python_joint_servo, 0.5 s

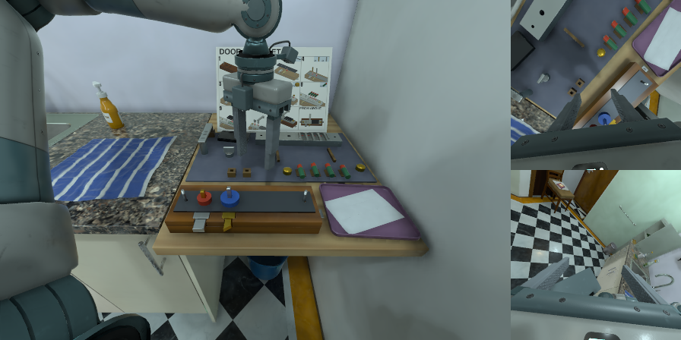R joints 147 -7 0 117 118 -75 36, -145 -1 443, -37 78 -51, 60 61 52, 128. L joints 139 37 -116 117 128 -81 49, 469 173 97, -1 0 -100, -32 -95 0, 72. Torso joints 528. Base. Head 22 39. Camera 132 34 349, 72 30 -63, 38 -92 0
right.servo_j([2.561, -0.121, 0.005, 2.035, 2.065, -1.312, 0.622])
right.gripper.move(0.128)
left.servo_j([2.433, 0.639, -2.027, 2.034, 2.231, -1.409, 0.855])
left.gripper.move(0.072)
torso.move(0.528)
base.move(0.000, 0.000, 0.000)
head.move(0.391, 0.676)

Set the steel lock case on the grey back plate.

right.servo_j([2.563, -0.121, 0.005, 2.033, 2.065, -1.312, 0.622])
left.servo_j([2.196, 0.458, -1.950, 1.519, 2.129, -1.540, 0.110])
